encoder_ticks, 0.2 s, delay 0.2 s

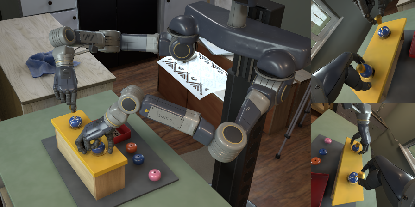R joints 47 89 -65 66 103 -85 -40, 578 -237 222, 0 0 -100, 49 87 0, 10, tips 15 30 124, 15 65 125, 7 45 63, -10 42 56, -22 42 51. L joints 8 82 -68 66 67 -70 10, 602 -59 155, 0 0 -100, -73 69 0, 66, tips 15 -6 125, 24 -88 125, 6 -87 125, -10 -40 64, -21 -39 58. Torso joints 523. Base. Camera 1108 769 957, -56 -62 -54, -75 66 3
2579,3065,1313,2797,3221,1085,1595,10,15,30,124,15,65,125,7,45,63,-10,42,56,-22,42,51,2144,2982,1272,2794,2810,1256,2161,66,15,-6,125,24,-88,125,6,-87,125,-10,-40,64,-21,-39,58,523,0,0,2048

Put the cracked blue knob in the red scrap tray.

2642,3086,1342,2720,3254,1007,1488,0,15,40,122,16,56,122,7,45,63,-10,42,56,-21,41,52,2104,3062,1303,2739,2873,1208,2122,67,15,-5,125,24,-87,126,6,-88,125,-10,-40,66,-21,-39,60,528,0,0,2048
